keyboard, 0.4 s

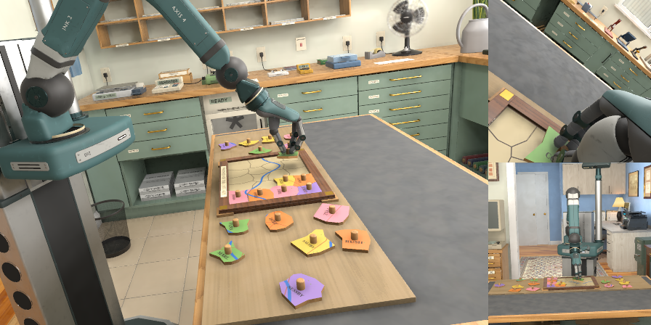R 73 308 929, 1 100 5, 100 0 -7, 4, tips 15 37 125, 24 55 126, 6 58 125. Camera 377, -4 34 94, 99 12 0

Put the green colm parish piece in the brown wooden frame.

> d10 f4 s26 k8 q9 x4
